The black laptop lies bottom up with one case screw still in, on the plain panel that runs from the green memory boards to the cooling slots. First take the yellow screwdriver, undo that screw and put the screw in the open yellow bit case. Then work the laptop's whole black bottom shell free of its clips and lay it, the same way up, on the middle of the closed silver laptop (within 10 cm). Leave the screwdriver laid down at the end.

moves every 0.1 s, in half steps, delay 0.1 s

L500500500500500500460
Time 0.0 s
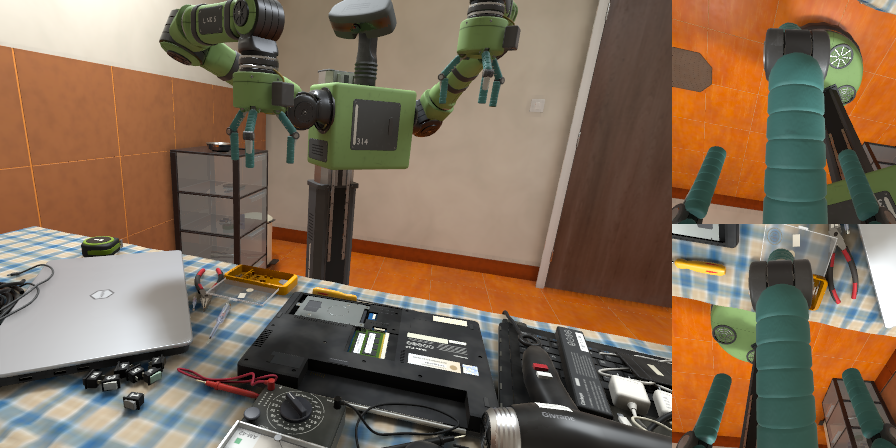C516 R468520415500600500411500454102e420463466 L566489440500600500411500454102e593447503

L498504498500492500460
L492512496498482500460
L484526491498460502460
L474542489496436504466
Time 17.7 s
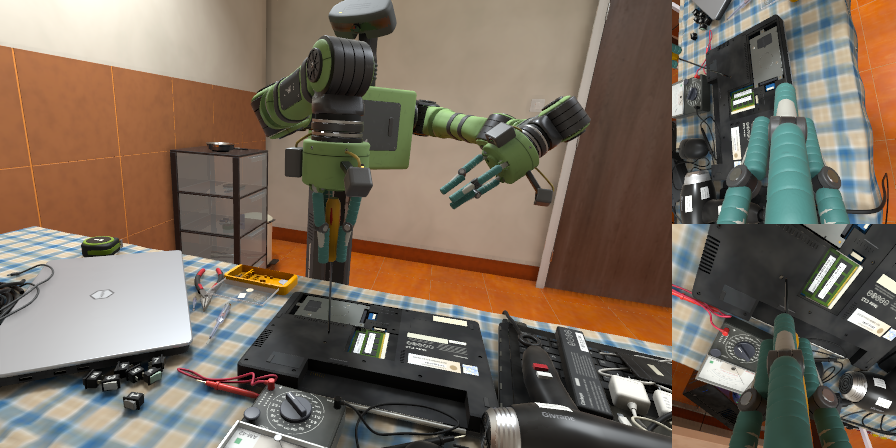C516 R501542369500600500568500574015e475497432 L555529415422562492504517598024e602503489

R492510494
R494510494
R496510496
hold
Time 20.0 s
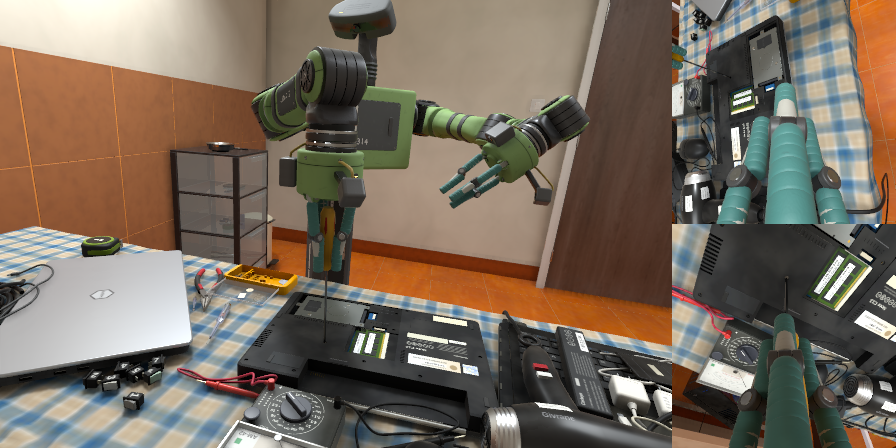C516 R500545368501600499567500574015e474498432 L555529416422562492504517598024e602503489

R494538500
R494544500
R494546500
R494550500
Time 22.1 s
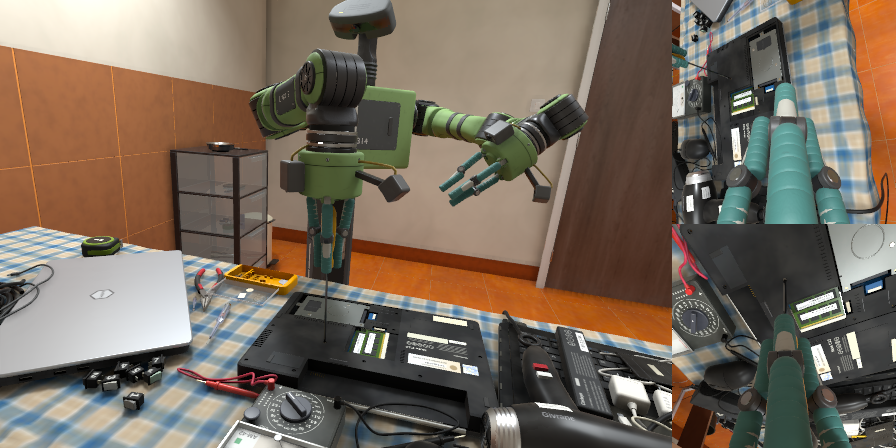C516 R500545369502600498506502600014e473499432 L555528417422562492504518598024e602503489

hold
hold
hold
hold
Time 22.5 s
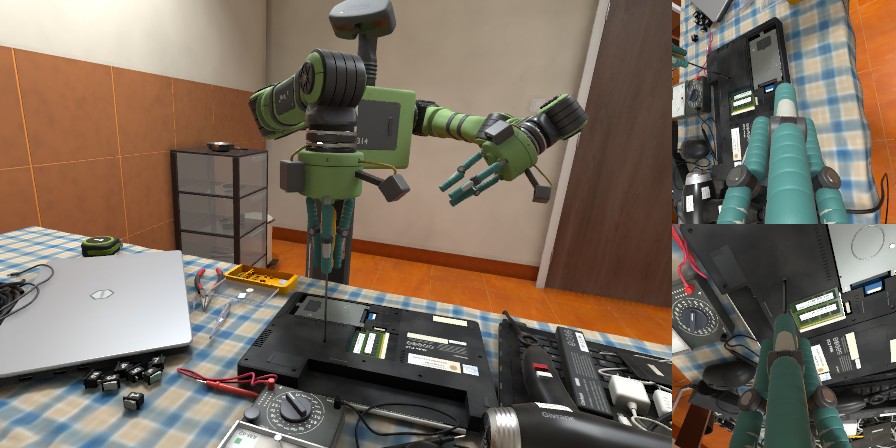C516 R500545369502600498505502600014e473499432 L555528417422562492504518598024e602503489

R494558496
R492560496506494502500
R494560496506474504500
R494560496506452504500
R494560494506432504500
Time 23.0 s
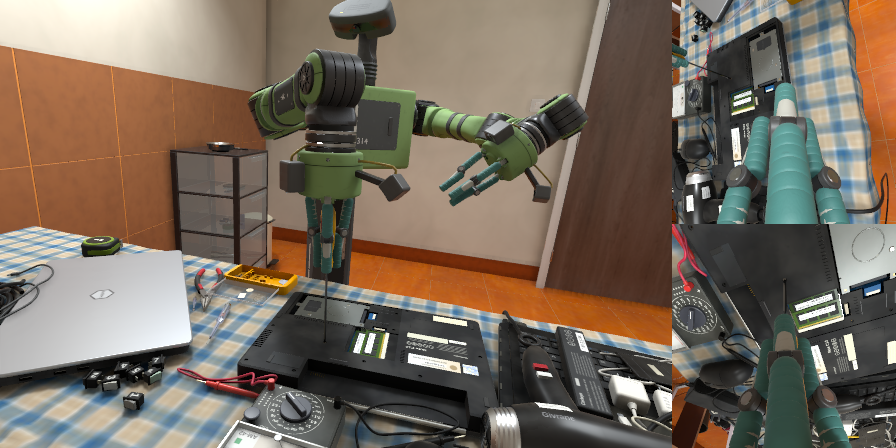C516 R500545369502600498500502600014e472499432 L555528417422562492504518598024e602503489

R494560496506422504500
R494560496506418504500
R494560498504416504500
R494560498504416504500
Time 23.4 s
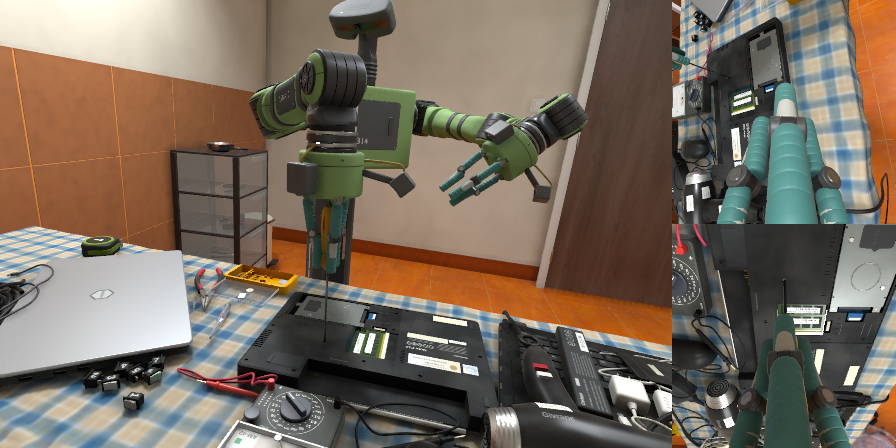C516 R500545369502600498461503592014e473498432 L555528417422562492504518598024e602503489

R494560498504416504500
R494560496506416504500
R494560496506416504500
R492560496506416504500
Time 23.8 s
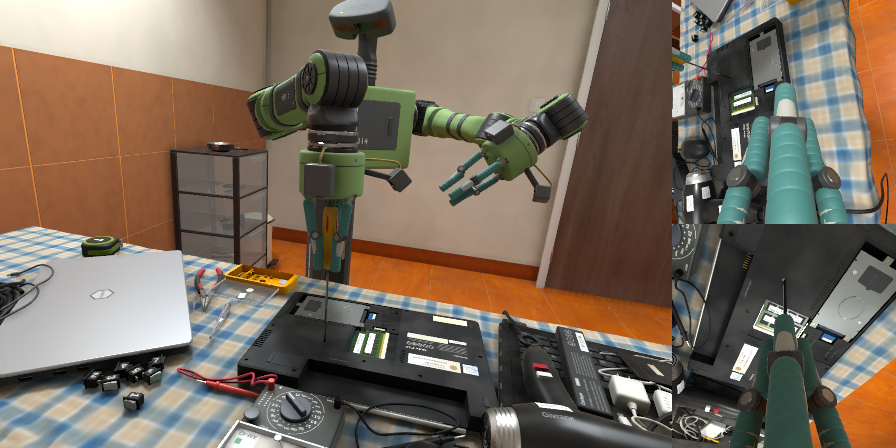C516 R500545369502600498426503567014e472499432 L555528417422562492504518598024e602503489

R492560498504420504500
R492558496506440504500
R490558496506464502500
R490558494
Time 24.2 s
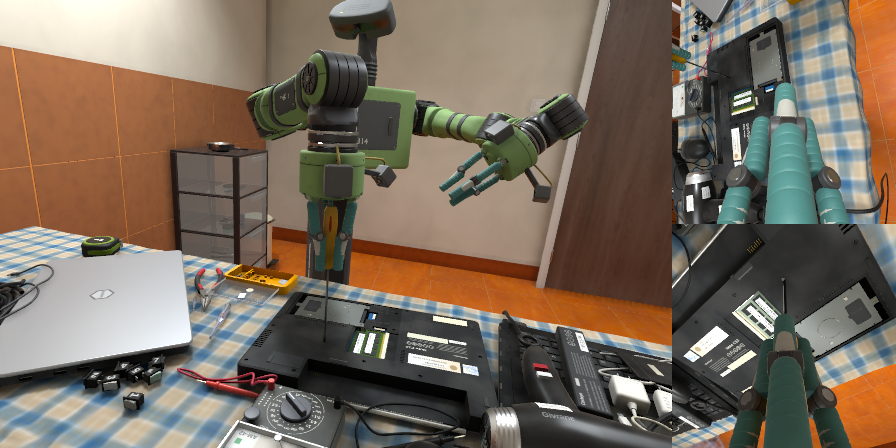C516 R500545369502600498406503533014e472499432 L555528417422562492504518598024e602503489

hold
hold
hold
R492562494
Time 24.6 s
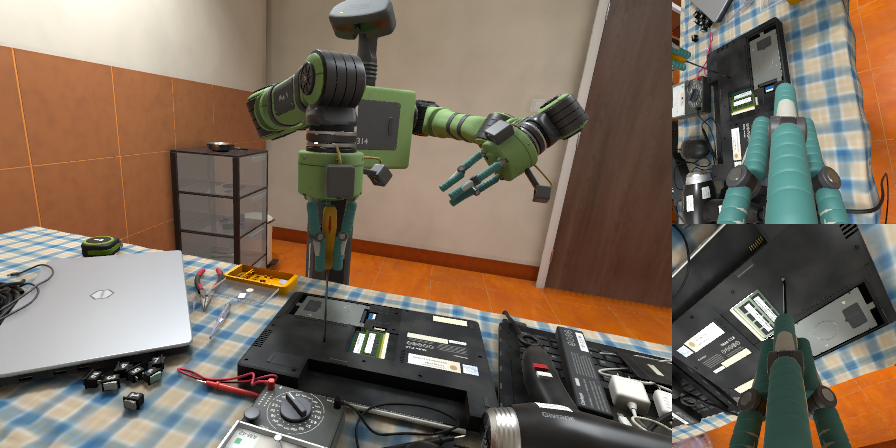C516 R500545369503600498405503531014e472499432 L555528417422562492504518598024e602503489

R494564492506496504500
R494564492506482504500
R494564494504464504500
R494564494504448504500
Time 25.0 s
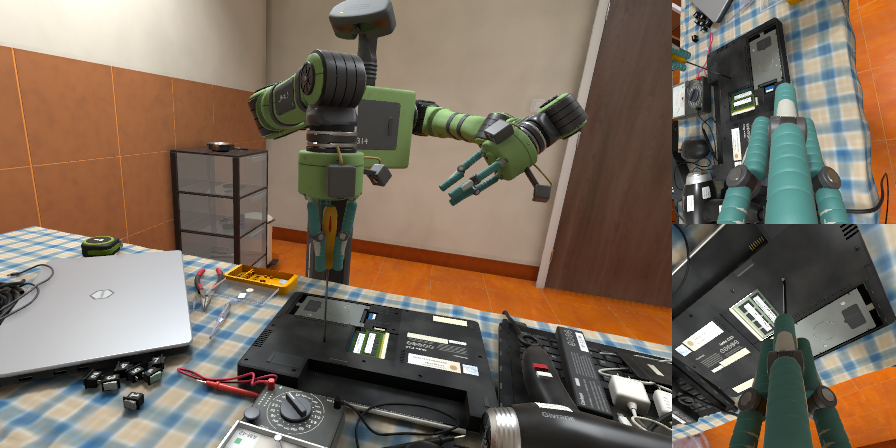C516 R500545369502600498404503527014e472499432 L555528417422562492504518598024e602503489

R494564494504440504500e492516502
R499512486502502500500e500502502
R501512486502512500500e500500502
Re502506502
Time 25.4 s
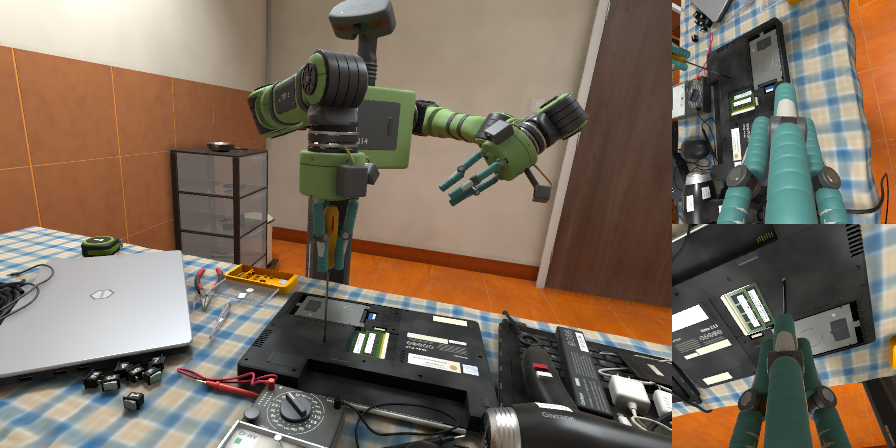C516 R500545369502600498400502509014e472498432 L555528417422562492504518598024e602503489

R500512492
hold
hold
hold
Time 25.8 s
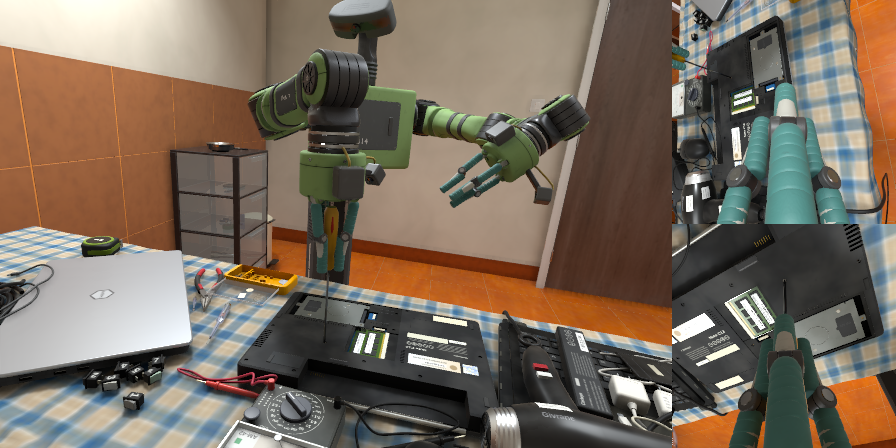C516 R501545368502600499401502515014e473498432 L555529416422562492504518598024e602503489

R500512496
R500512498498492500500
R500512498498478500500
R498512498498466500500
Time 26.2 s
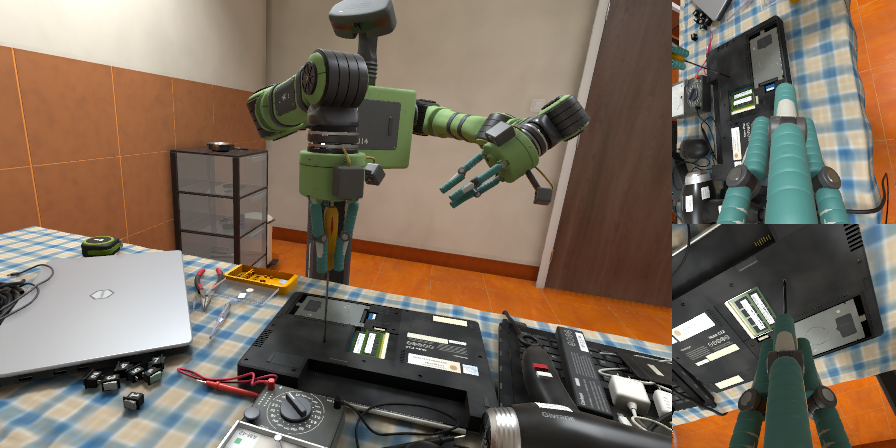C516 R501545368502600499401502514014e472498432 L555529416422562492504517598024e602503489

R498512496500458500500
R498512498500464500500
hold
hold
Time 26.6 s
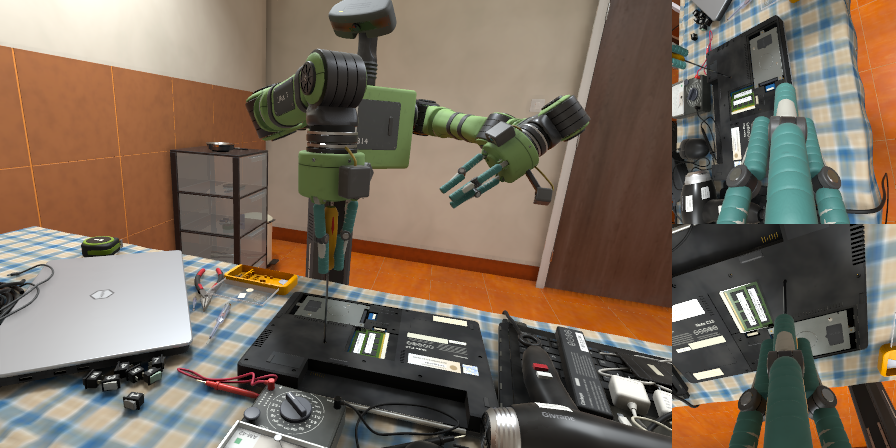C516 R500545368502600499400502494014e472498432 L555529416422562492504517598024e602503489

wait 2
R500504498
R504498500500492502500
R504498502498458502500
R502498502498426502500
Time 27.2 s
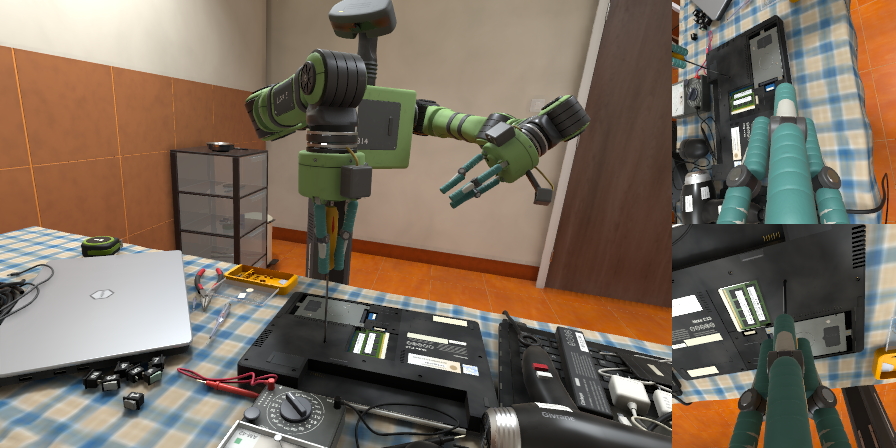C516 R500545368502600499400502491014e472498432 L555529415422562492504517598024e602503489

R498498502498428500500
R498498502500452500500
hold
hold
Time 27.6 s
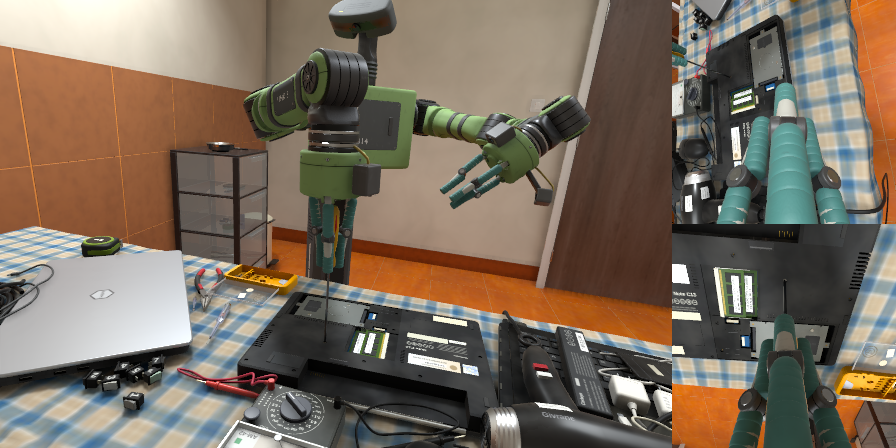C516 R501545369502600499409501459014e471499432 L555529415422562492504517598024e602503489

hold
hold
R500502500
R500504500
R498514500
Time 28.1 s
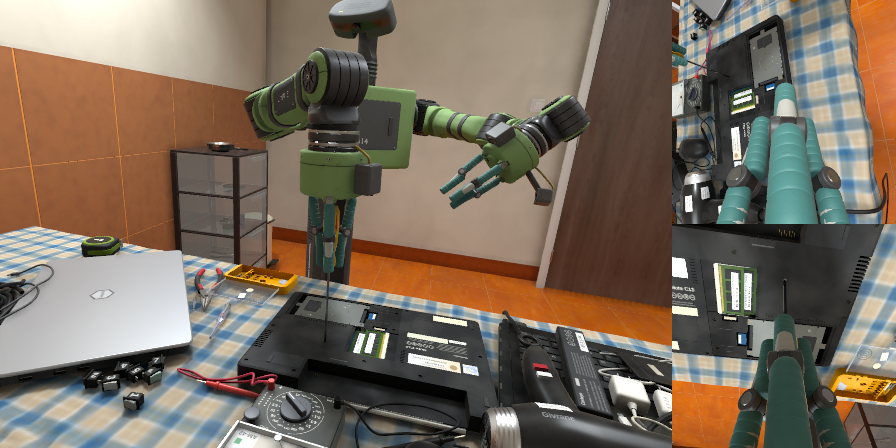C516 R501545369502600499410501456014e471498432 L555529415422562492504517598024e602503489

R496524502
R494532502
R494542502
R494548500
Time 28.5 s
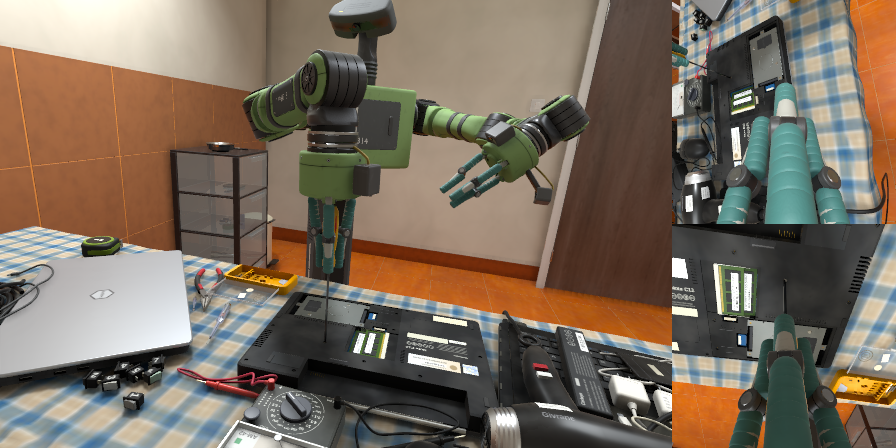C516 R501545369503600498410501456014e470499432 L555529416422562492504518598024e602503489

R494554498
R494556496
R494558496
hold
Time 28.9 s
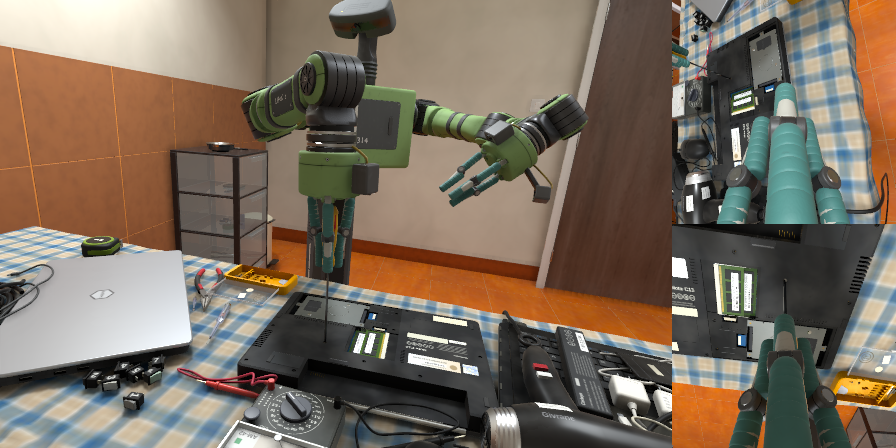C516 R500545370503600496410501456014e469500432 L555528417422562492504518598024e602503489

hold
R494558496506500502500
hold
hold
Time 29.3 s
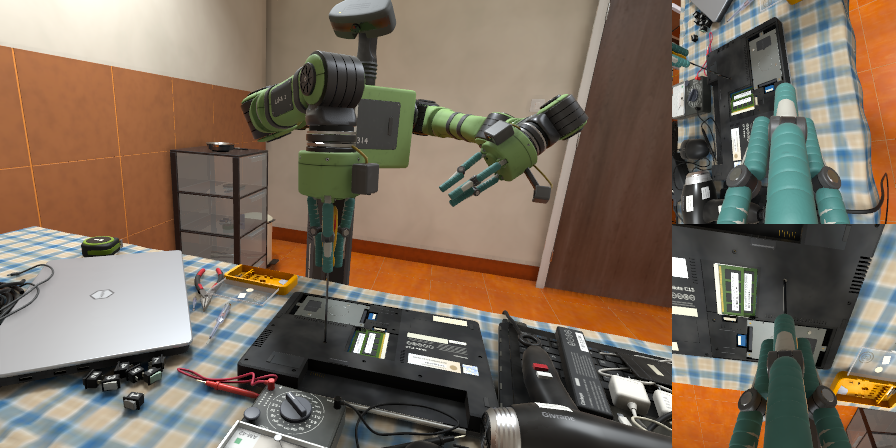C516 R500545370503600496410501456014e469500432 L555528417422562492504518598024e602503489

hold
hold
R492560496
R490560498506496502500
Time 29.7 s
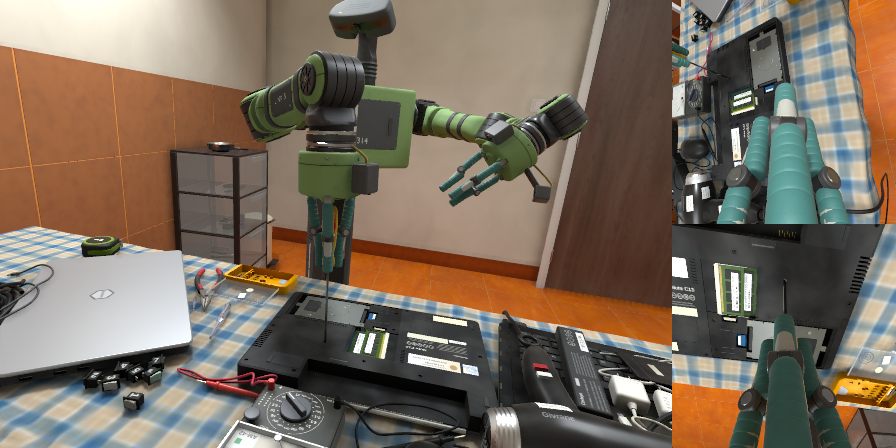C516 R500545370503600496410501456014e469500432 L555528417422562492504518598024e602503489

R490560498506474502500
R490560498506450504500
R492560498506428506500
R492560496506422506500
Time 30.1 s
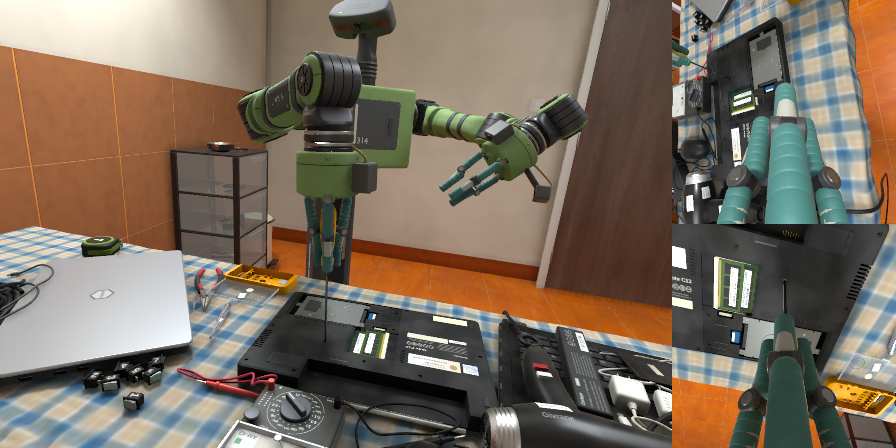C516 R500545370504600496420501440014e467501433 L555528417422562492504518598024e602503489

R492560498506440506500e498514502
Re498516502
R492560498506484504500
hold
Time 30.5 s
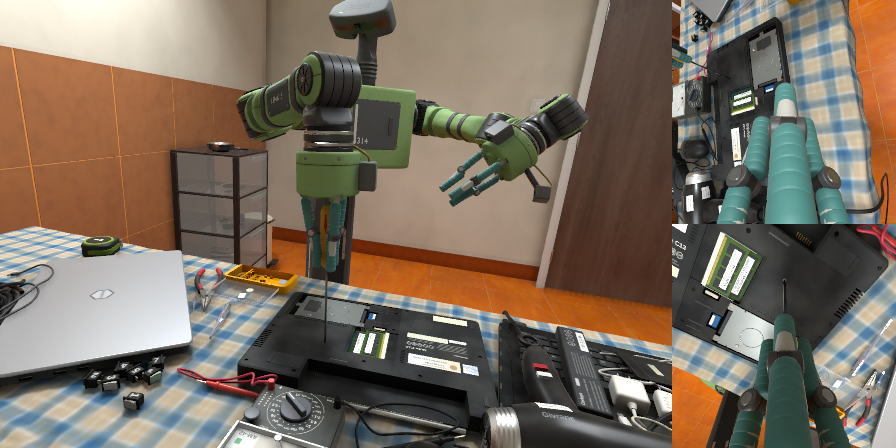C516 R500545370504600495437499422014e467500433 L555528417422562492504518598024e602503489

hold
hold
hold
hold
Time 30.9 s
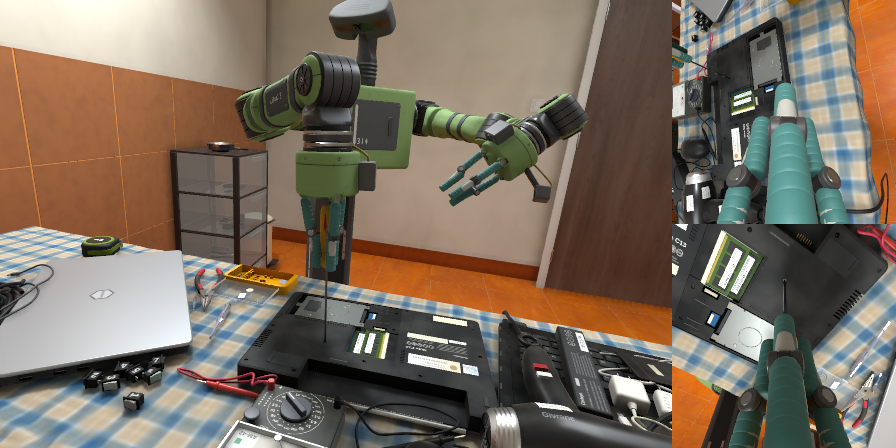C516 R500545370504600495438499422014e466500433 L555528417422562492504518598024e602503489

hold
hold
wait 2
R492562496
hold
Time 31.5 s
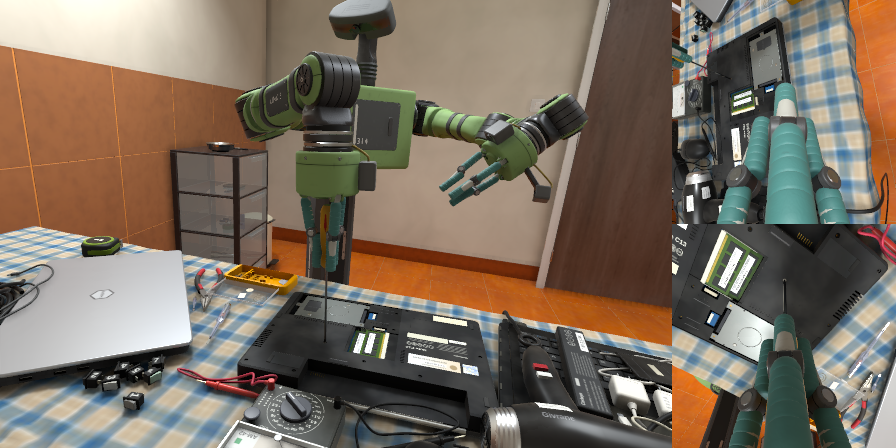C516 R500545370504600495438499421014e466500433 L555528417422562492504518598024e602503489

R492564496
R492564496508496504500
R494564496508474506500
R492564498506450506500
R494564496506428508500
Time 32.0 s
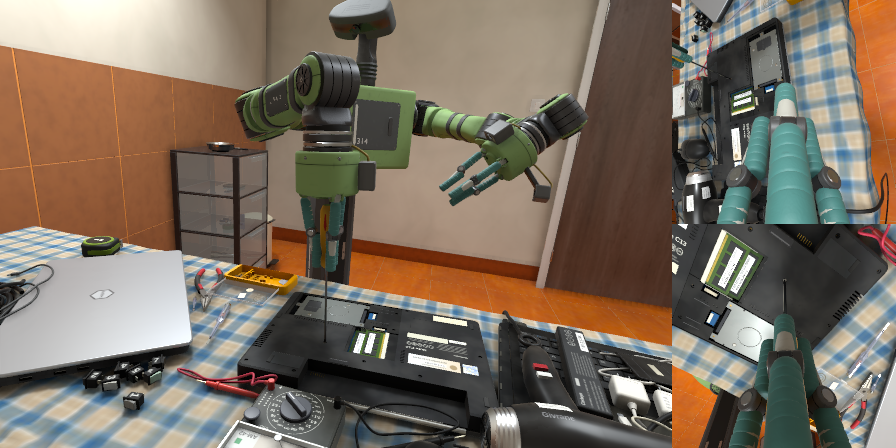C516 R500545370504600495440499420014e466500433 L555528417422562492504518598024e602503489

R501512486502502500500
R500512488502512500500
hold
R500512492
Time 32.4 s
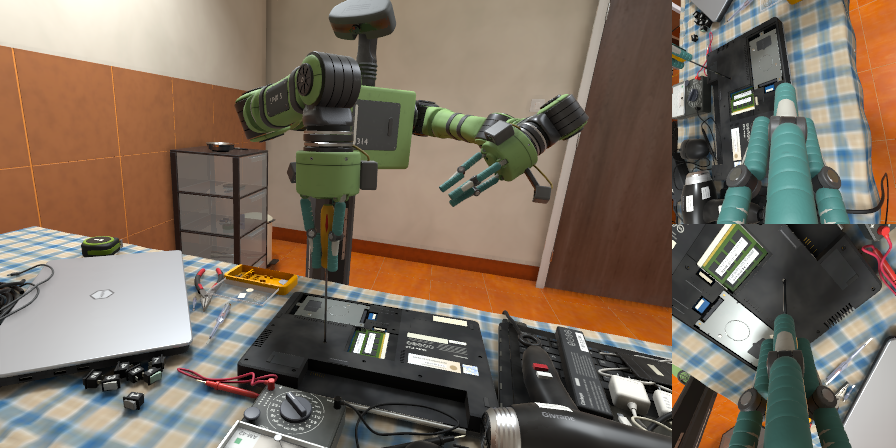C516 R500545370504600496452498413014e466500433 L555529416422562492504518598024e602503489

hold
hold
R498506498
R498498502
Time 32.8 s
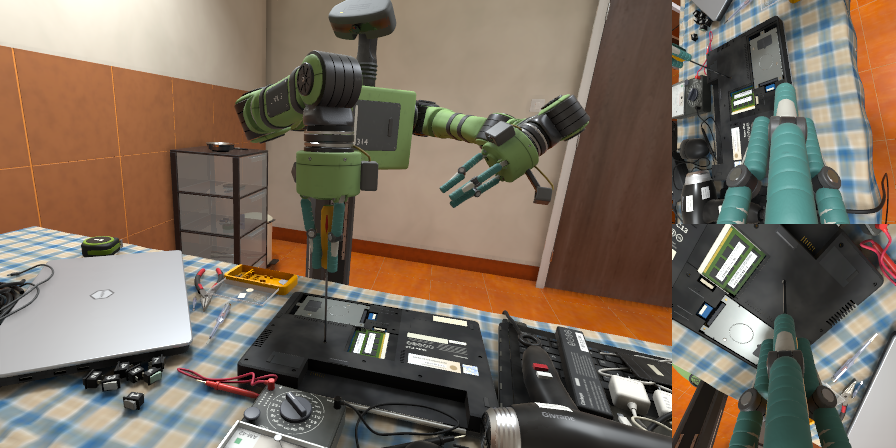C516 R500545370504600496450499414014e467500433 L555529416422562492504518598024e602503489

R500496498502500502500
R506494494506502506500
R510494492508524508500
R510496494506556506500
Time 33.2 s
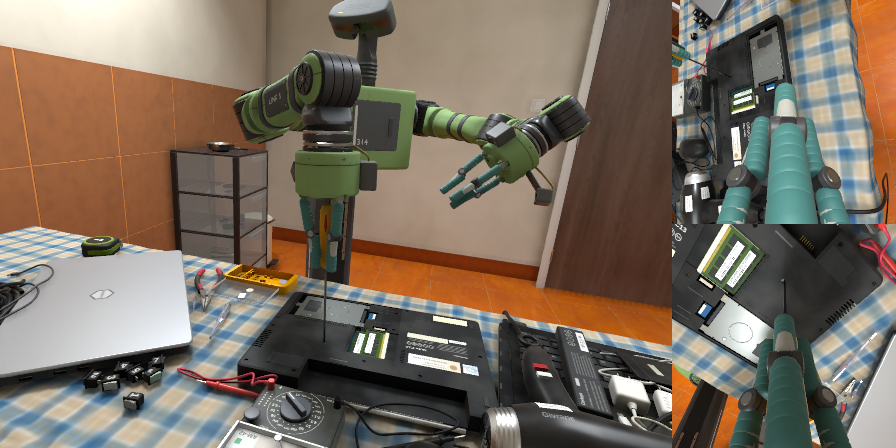C516 R500545369503600498449500414014e470498432 L555529415422562492504517598024e602503489

R506500498502588504500
R502502498500604502500
R500502498500588500500
hold
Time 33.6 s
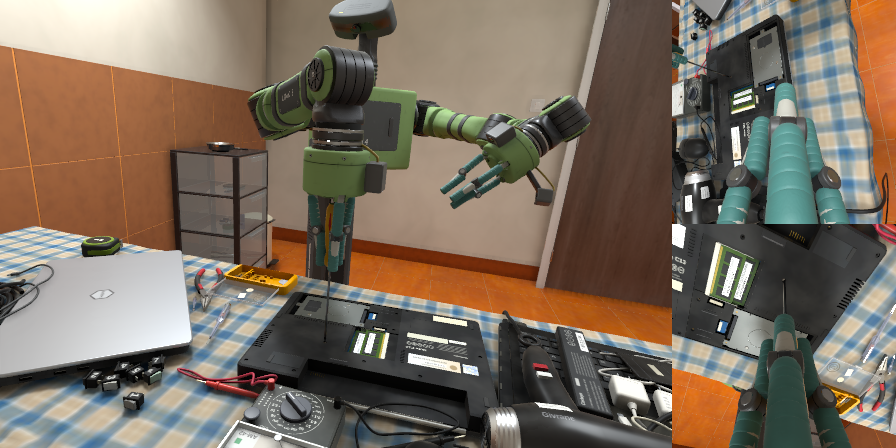C516 R501544369500600499422499437014e473498432 L555529415422562492504517598024e602503489

hold
R500500500500508500500
hold
hold
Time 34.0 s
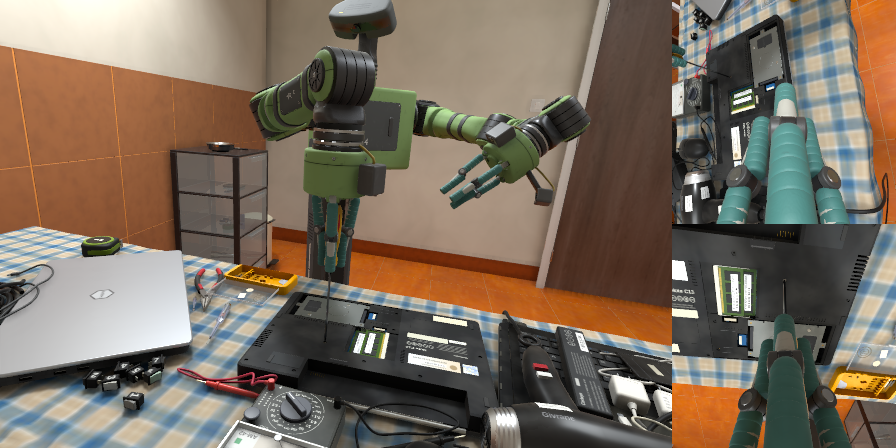C516 R501544368500600499409499458014e474498432 L555529415422562492504517598024e602503489

hold
R500502502
R502504502
R500506504
R500506502
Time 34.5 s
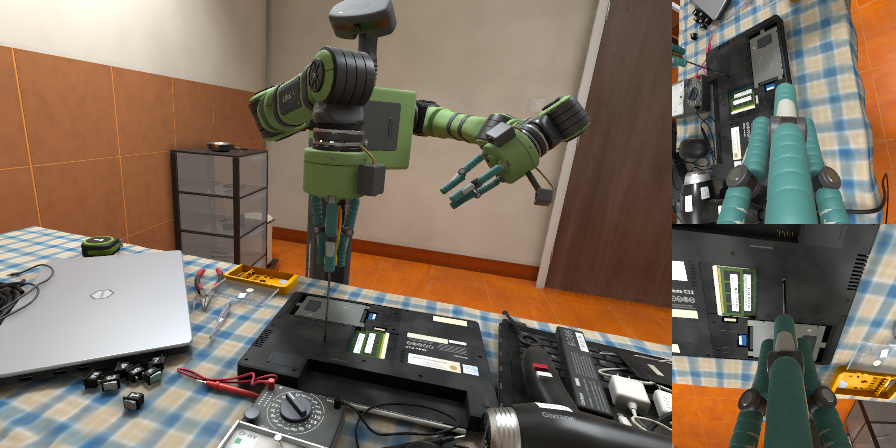C516 R501545369500600499409499458014e473498432 L555529415422562492504517598024e602503489

R500506502
R500506500
R500506500
hold
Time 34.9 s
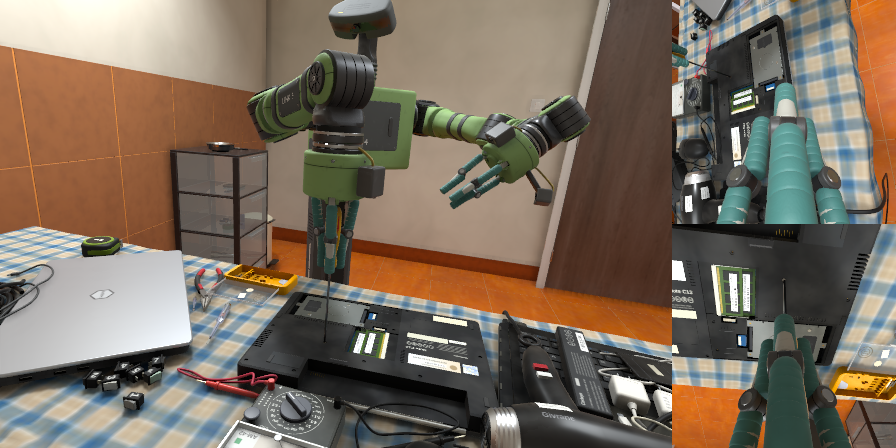C516 R501545369500600499409499458014e473499432 L555529415422562492504517598024e602503489

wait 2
R502506498
R502506500500492500500
R502506500500482500500
R500506500500474500500
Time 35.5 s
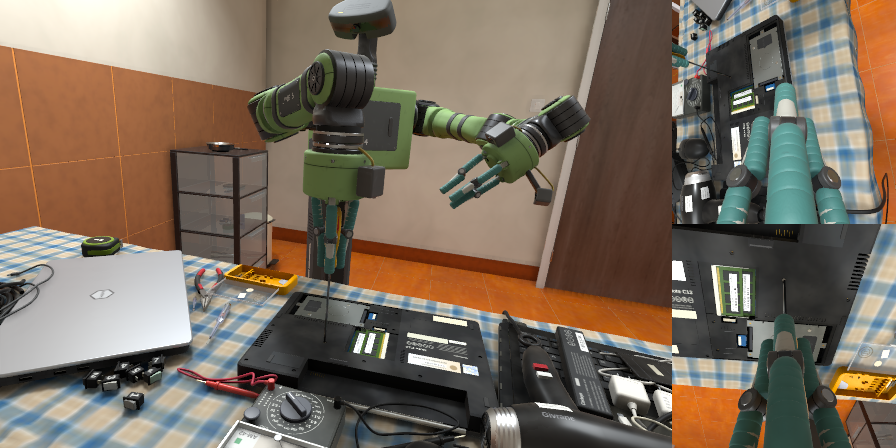C516 R501545369500600499409499458014e473499432 L555529415422562492504517598024e602503489

R500506500500472500500
hold
R500506500500488500500
hold
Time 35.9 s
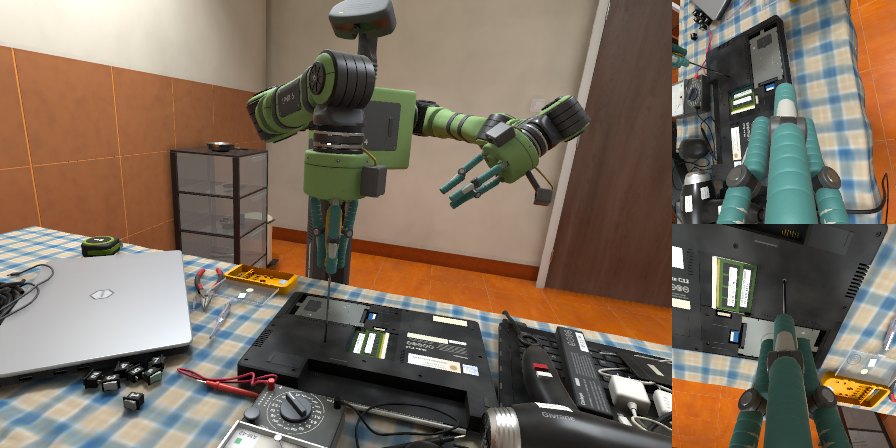C516 R501545369500600499416499446014e472499432 L555529415422562492504517598024e602503489

hold
hold
R498518500
R496528502
R494540502
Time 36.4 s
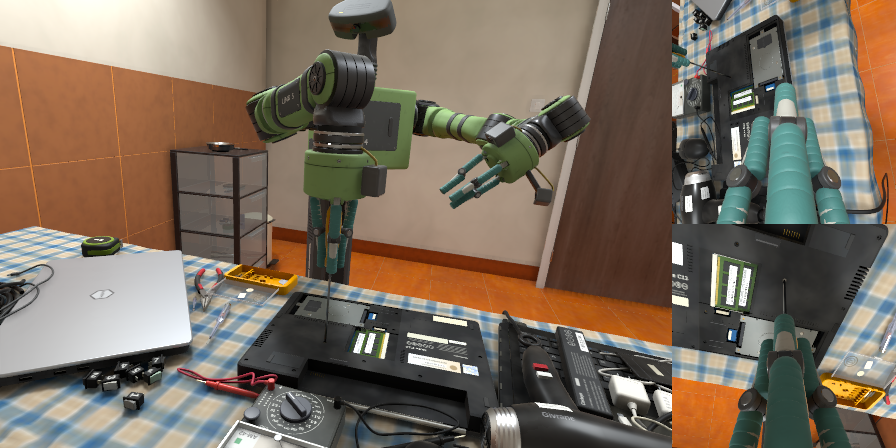C516 R501545369500600499417499445014e472499432 L555529415422562492504517598024e602503489

R492548502e486516499
R492552500
R490554496506498500500
R492554494508484502500
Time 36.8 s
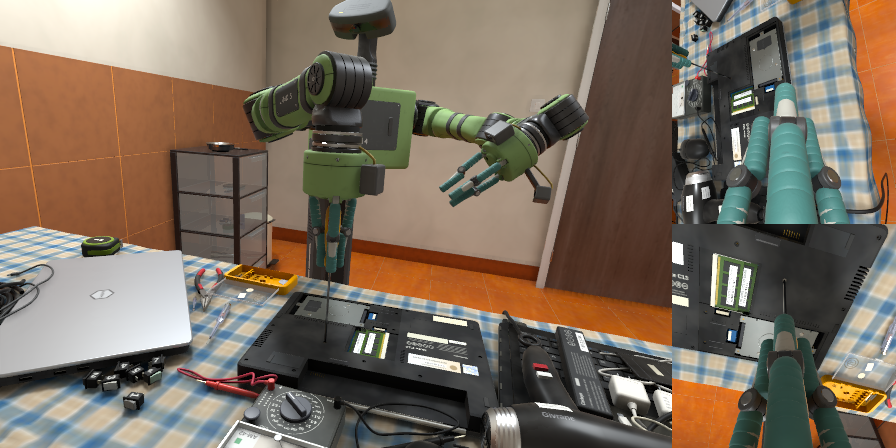C516 R501545370501600496417498445014e470500432 L555528417422562492504518598024e602503489

R490558494508464502500
R490572498506424504500
R488586502504388506500
R486588501504362506500
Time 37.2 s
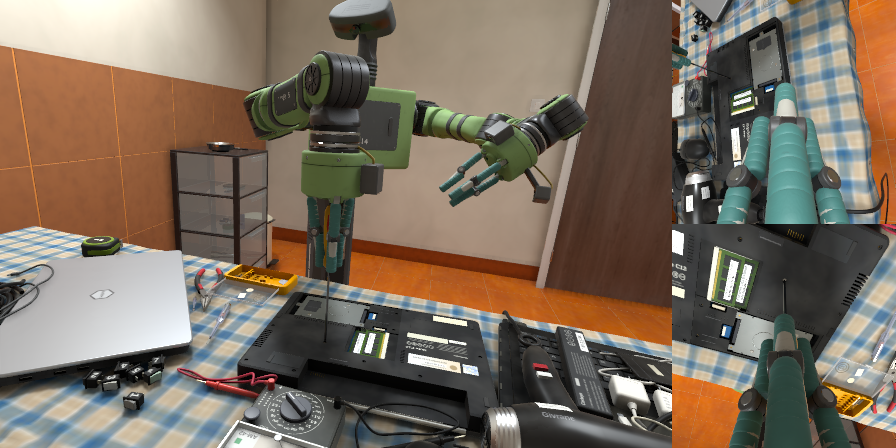C516 R501545370501600497425499433014e470499432 L555528417422562492504518598024e602503489

R499512486502500500500 L499510484
R499502484504536496500
R503494486
hold
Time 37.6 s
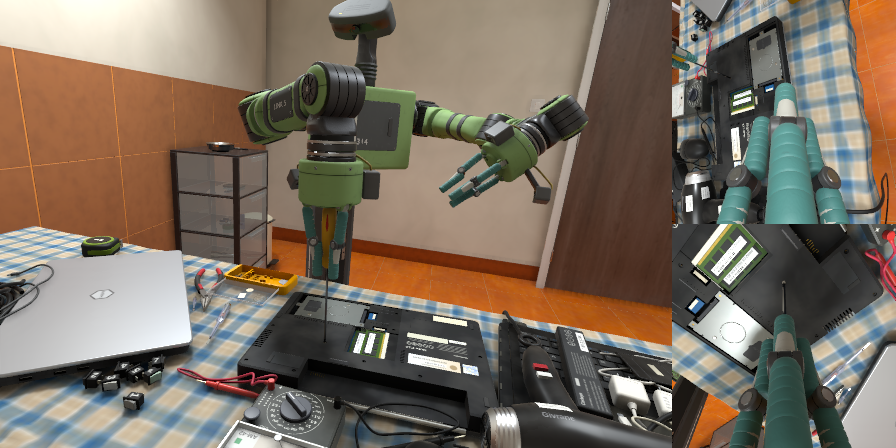C516 R500548370502600497452498412013e468501432 L555529416422562492504518598024e602503489

R502494496496512500500
R502494498
R500498504
R502500506
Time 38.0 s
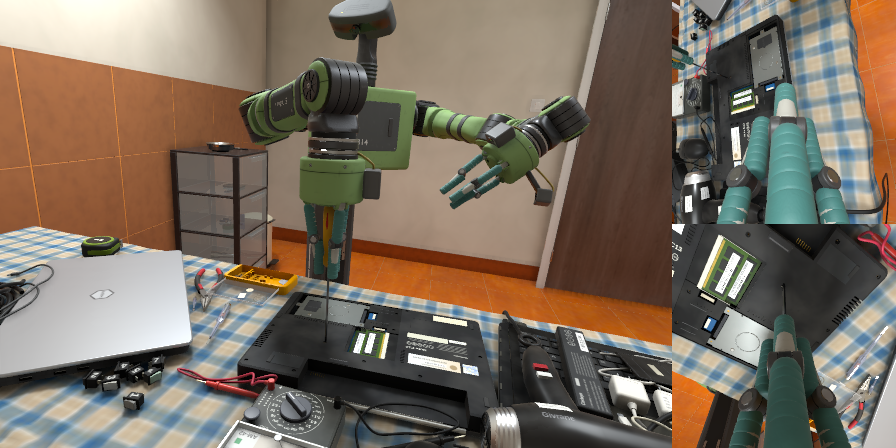C516 R501547369502600496439498421013e469501432 L555529415422562492504517598024e602503489

R502500504504500502500
R504500500506500504500 L500500502
hold
R504504498
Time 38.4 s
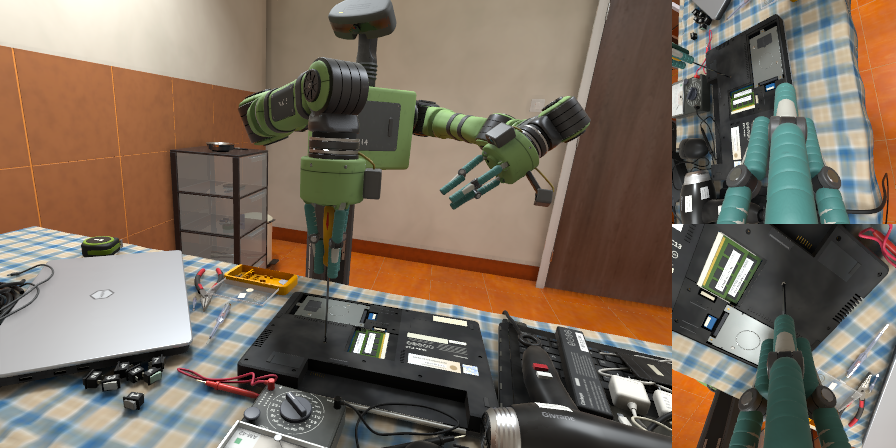C516 R501547369501600498439499421013e469500432 L555529415422562492504517598024e602503489

R500514500
R494524502
R492532504
R492538504
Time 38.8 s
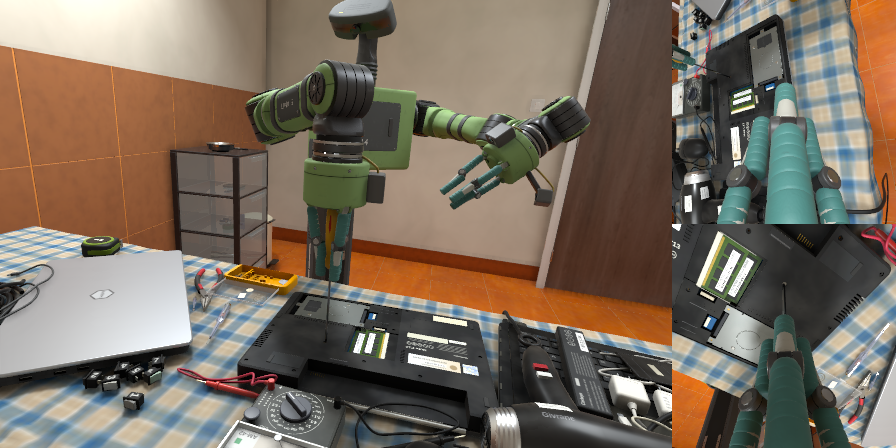C516 R501548369500600498439499421013e471501432 L555529415422562492504517598024e602503489

R492542502
R492546500
hold
hold
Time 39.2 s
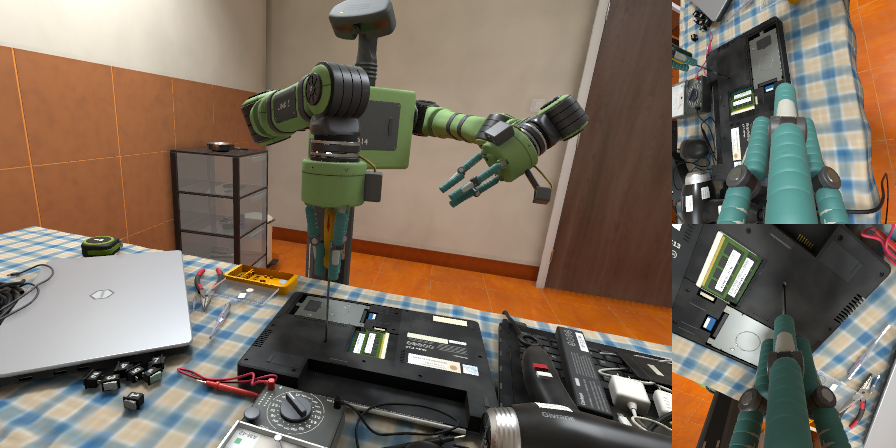C516 R501548370501600496439498421013e469501432 L555529416422562492504518598024e602503489

hold
R490552498
R488556498506498502500
R490558498506488504500
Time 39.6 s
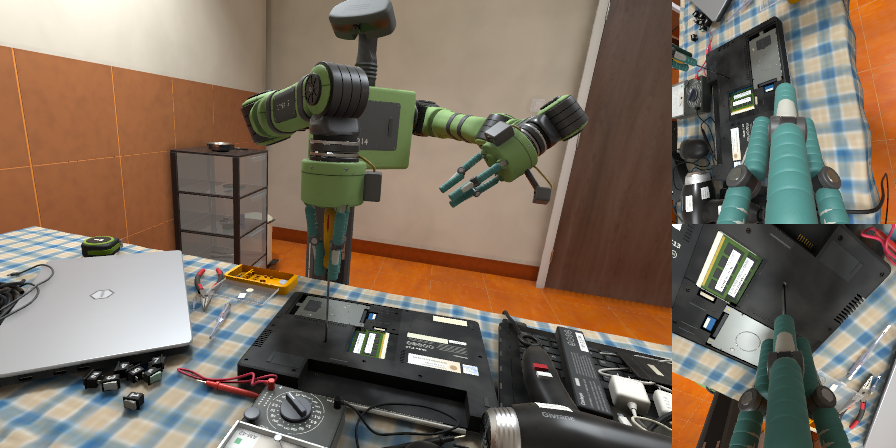C516 R501548370501600496439498421013e469501432 L555529417422562492504518598024e602503489

R488560498506472504500
R486572499506432506500
R484586499506394508500e490524504
R482588499506364508500
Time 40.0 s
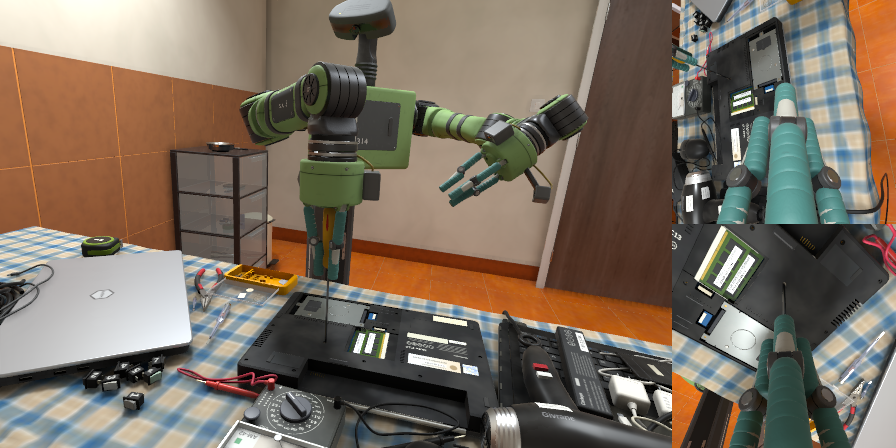C516 R501548370502600495449497414013e468502433 L555528417422562492504518598024e602503489

R484586499506352510500
R499514486502502500500
R499512486502500500500
hold
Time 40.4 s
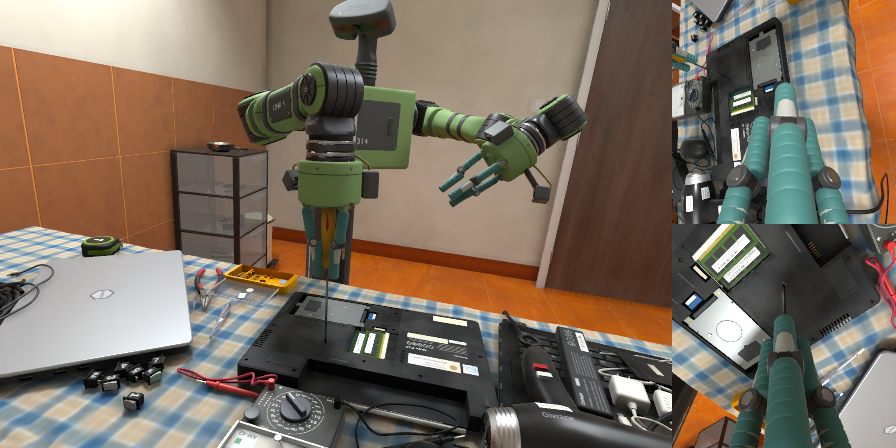C516 R500548370503600495466496406013e467502433 L555529417422562492504518598024e602503489

hold
R500514494
R500508496
R500498500
